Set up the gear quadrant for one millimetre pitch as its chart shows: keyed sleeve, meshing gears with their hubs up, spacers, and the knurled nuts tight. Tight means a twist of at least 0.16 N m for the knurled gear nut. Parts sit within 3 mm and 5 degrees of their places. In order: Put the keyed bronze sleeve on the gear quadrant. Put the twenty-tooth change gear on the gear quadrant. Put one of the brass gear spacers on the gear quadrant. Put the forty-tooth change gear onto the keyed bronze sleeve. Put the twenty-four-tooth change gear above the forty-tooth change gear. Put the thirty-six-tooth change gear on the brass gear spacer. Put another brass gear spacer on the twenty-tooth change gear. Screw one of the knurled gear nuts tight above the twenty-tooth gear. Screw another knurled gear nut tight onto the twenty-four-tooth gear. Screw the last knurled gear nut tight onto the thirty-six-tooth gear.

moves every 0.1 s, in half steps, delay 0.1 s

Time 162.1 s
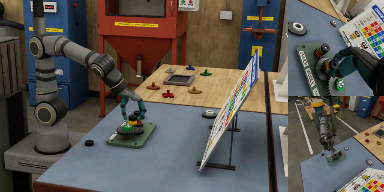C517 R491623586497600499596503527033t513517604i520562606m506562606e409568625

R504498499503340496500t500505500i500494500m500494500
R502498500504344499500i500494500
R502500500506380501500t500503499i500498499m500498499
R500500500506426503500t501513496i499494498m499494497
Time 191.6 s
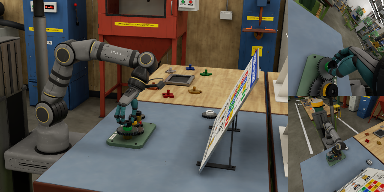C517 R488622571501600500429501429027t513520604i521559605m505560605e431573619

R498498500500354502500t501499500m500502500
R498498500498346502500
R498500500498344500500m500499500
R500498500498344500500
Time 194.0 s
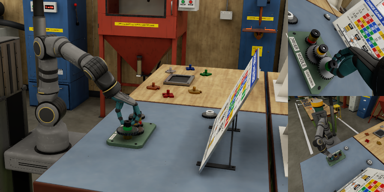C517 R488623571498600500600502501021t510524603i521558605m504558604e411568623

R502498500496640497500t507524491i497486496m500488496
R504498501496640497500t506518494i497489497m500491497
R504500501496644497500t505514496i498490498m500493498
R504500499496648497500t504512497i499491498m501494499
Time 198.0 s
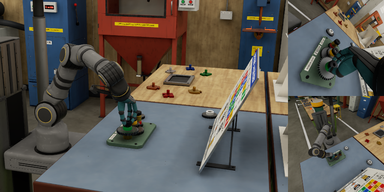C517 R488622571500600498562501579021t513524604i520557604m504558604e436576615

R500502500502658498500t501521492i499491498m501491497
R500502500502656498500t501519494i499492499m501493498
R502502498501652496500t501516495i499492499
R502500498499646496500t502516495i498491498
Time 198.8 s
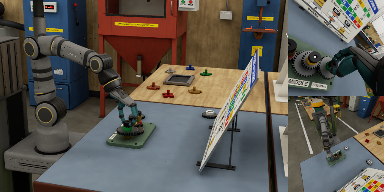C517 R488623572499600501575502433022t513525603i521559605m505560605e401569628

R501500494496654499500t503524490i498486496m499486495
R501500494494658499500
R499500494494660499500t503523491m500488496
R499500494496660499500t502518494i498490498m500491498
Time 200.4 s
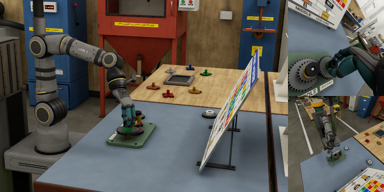C517 R488623572499600502551502414027t513521604i521561605m505560604e406568630

R501496496497358495500
R501498496499360496500i500499500m500499500
R503500496499356496500
R503498496499350496500
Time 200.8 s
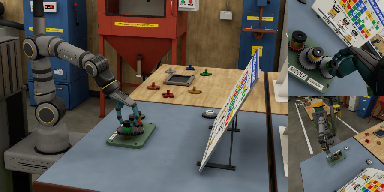C517 R487623571498600501597502474028t513521604i521561605m504561605e401569625

R504494499499344494500i500498500m500498499
R506490499499342494500m500497499
R506492499499340494500t499502501i499500500m501500500
R504500499501340496500t500506499i498497499m501497499
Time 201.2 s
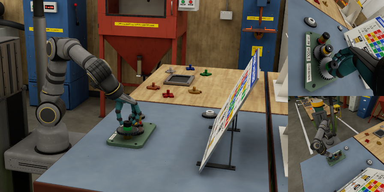C517 R488622571499600499584502555027t513521604i521560605m504560604e423570622

R502504498504384499500t502522493i498489497m501491497
R500506500504476499500t504535483i498482494m500483493
R500504500504564499500t503538480i498482494m499483493
R500502502502622500500i497481494m499482493
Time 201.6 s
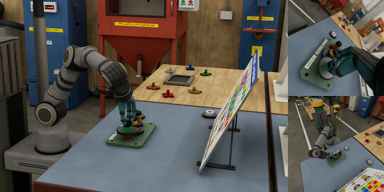C517 R488622571501600499547501588022t515524604i520557604m506558604e440578614

R500502500502646500500
R500504500504656501500t502534483i498483495m500484494
R500506498504656499500t501530486i499484495m500486495
R502506498501650496500t501526489i499487496m500488496
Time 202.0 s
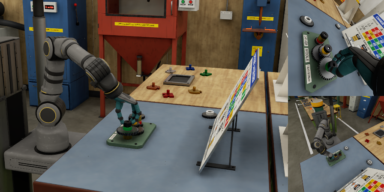C517 R487622571498600499596502529021t514525604i520558605m505559604e420569622

R502504498499646496500t501521492i498489497m500489497
R502502498497642495500t501518494i498491498m499490497
R503502496496640497500t501516495
R503504496496640499500
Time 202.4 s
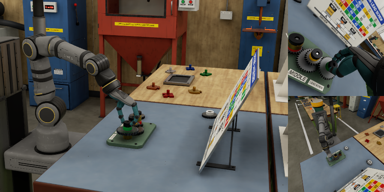C517 R488622572499600502587501451022t513524604i520558605m505560604e401569625

R501504496496644499500t502520493i498489497m500489496
R501504494496652499500t502521492m500488496
R499502494496656501500t502522492i498488497
R499502494496660501500t502524491i498487497m499487496
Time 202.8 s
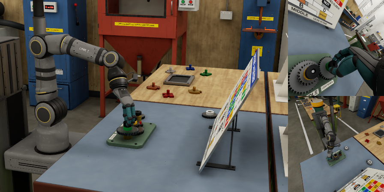C517 R488622572501600502527502404022t514524604i520558605m506559604e406568629

R497502495498660502500t502521492i499489497m499489496
R497504495498660502500t500510498i500496499m500496499
R496504497499654504500t499500500i500501500m501501500
R496504497499582504500t499500500i500502500m501502500
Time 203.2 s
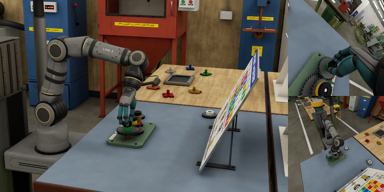C517 R488622571502600501444502417023t514522604i520557605m505558604e424570623

R496504499499488504500t500500499i500503500m500503500
R496500499498408502500t500500499i500503500m500503500
R496498499498366502500
R498498500498348502500i499500500m500499500
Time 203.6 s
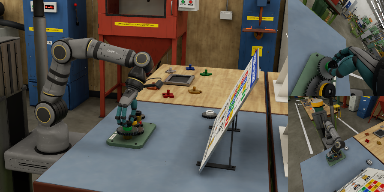C517 R488623571501600500447501415029t514520604i520560605m506562604e428571622

R498500500498344502500i500499500
R498500500498344502500
R498498498498346500500
R498498498496350499500e425504496
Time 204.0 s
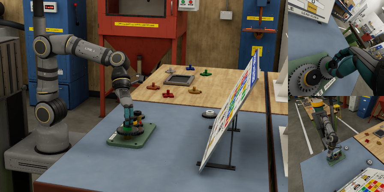C517 R488623572500600502528502404028t513520603i520560605m506560604e410568629

R501496496496354497500
R501498496496358497500
R501498496498358498500i499499500
R501500496500358498500m500498500
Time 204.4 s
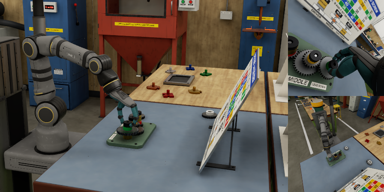C517 R488623572498600501588502453028t513521603i520561605m506561604e400569627

R501498496501352496500
R502494498499346494500
R504490499499342492500
R506490501499340492500t499501501i501500500m500500501
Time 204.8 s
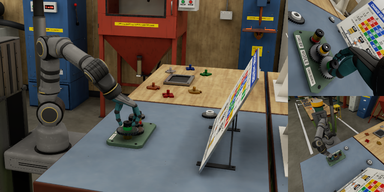C517 R487624571497600500595503531029t513521603i520562605m505562605e414568622

R504498499501338496500t499502501i500501500
R502504498504354499500t499499501m500501500e605566426
R500506498506398501500t501509498i499494499m500494498
Rt502526491i499486497m499486495
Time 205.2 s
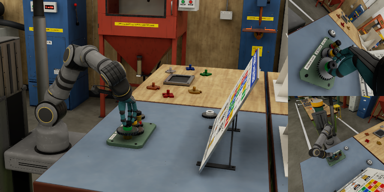C517 R488622571501600498540502592030t513520605i520562605m505561605e440577616

Rt505538481i498479494m499480492
Rt504537481i498481494
Ri498481493m500482492
Rt504534483i498482494m500483493
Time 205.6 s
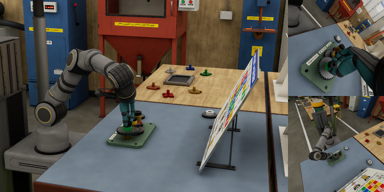C517 R488623571501600500526500597021t513523604i520557605m505557604e443580611

R500500502500514500500t503529488i498486496m500486495
R500500502500556502500t502525491i498488497m500488496
R500500502500602502500t501520493i498491498m500491497
R500500502500636500500t501515495i499493498m500493498
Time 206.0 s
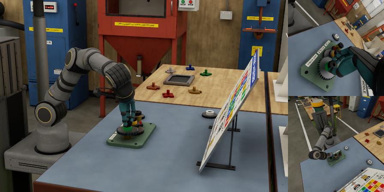C517 R488623571501600499540500592022t513523604i520557605m505557605e442579612

R498500502502652498500t501511497i499495499m500496499
R498502500502658498500t501509498i499496499
R498504500504658499500t501511497i499495499
R500504498502652498500t502513497m500494498
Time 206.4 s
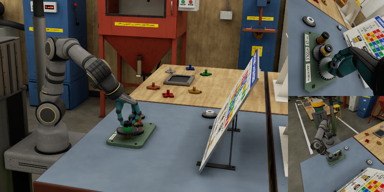C517 R488623571499600499594502534024t512522604i520558605m505558605e422570622

R502502498499648496500t503517495i498491498m500490497
R502498498497642495500t504521493i498487497m499487496
R502498498495640495500t504523492i498486496m499486495
R502498498496640497500t503522492
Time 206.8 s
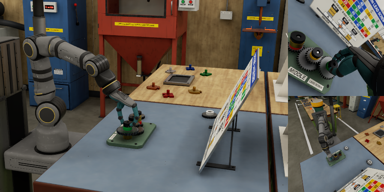C517 R488623571499600502589502455022t513524604i521559605m505559605e401569625

R502500498496644499500t502521492m500488495
R503500496496650499500t502519493i497488496m500489496
R501500496496656499500t502518494i497488497
R501498496494658499500t502517495i498489497m500490497
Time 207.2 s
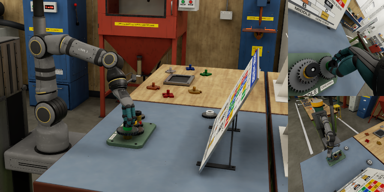C517 R488623572500600502531502405022t513524604i520558605m505558605e406568630

R499498496496660501500t502516495i498490497m500491497
R499500496496660501500t500508498i499495499m500496499
R499500496498660502500t499501500i500501500m500501500
R498500498497598504500t499500499i500502500m500502500
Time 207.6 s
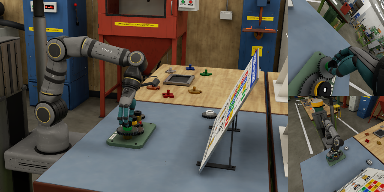C517 R488623571502600501447502415023t514522604i520558605m505557605e423570624

R498500498497506504500t500500499i500503500m500503500
R498500498498420502500t501500499i500503500m500503500
R498498498500372502500t501499500i500503500m500503500
R498498500500352502500i500501500m500501500
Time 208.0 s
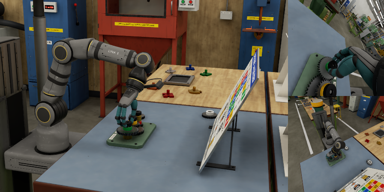C517 R488623571501600500444501417029t514519604i520561605m505561605e429572621

R498500502498344502500
R498500502498342500500
R498498500498344500500t500499500
R500496498496348497500
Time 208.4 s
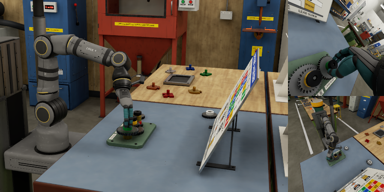C517 R488624572499600502524502403030t514519604i520562605m505561605e411568629

R501496496497354495500t499498500e442506481
R501496496497358495500
R501498494499360496500
R501498494500358498500
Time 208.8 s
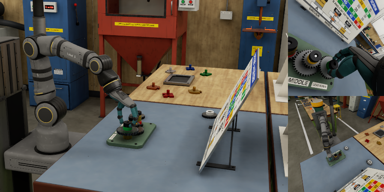C517 R487623572498600501587502450032t513517604i520562605m505562605e401569628

R503498496501354496500
R504494499499346494500
R506490499498342491500m501500500
R506492499498340491500t500502500i499500500m501500500
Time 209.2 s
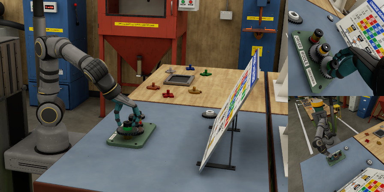C517 R487624571497600501596503527033t513517604i520562605m505563605e413569622

R506498499501340494500t500504500i500501500
R504504499504356499500
R500506498504438501500t500504500e542528459
R498504500504530501500t500499500m500499500
